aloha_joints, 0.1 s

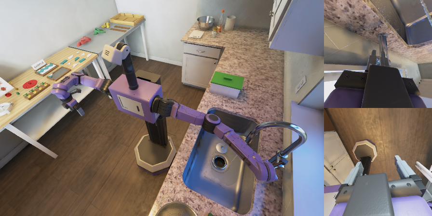R joints 158 89 55 131 -5 -150 108, 323 -333 1161, 0 0 -100, 0 -100 0, 94. L joints 124 101 73 49 -105 -119 -70, 130 898 1061, -51 39 -77, -75 -64 17, 13. Torso joints 790. Base. Camera 608 559 1945, -54 -35 -76, -46 89 -7
[2.161, 1.755, 1.268, 0.848, -1.832, -2.072, -1.219, 0.14, 2.755, 1.561, 0.955, 2.292, -0.087, -2.616, 1.890, 1.00, 0.790, 0.000, 0.000, 0.000]

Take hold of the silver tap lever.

[2.135, 1.917, 1.375, 1.088, -1.894, -2.064, -1.338, 0.00, 2.756, 1.567, 0.956, 2.292, -0.081, -2.626, 1.895, 1.00, 0.790, 0.000, 0.000, 0.000]
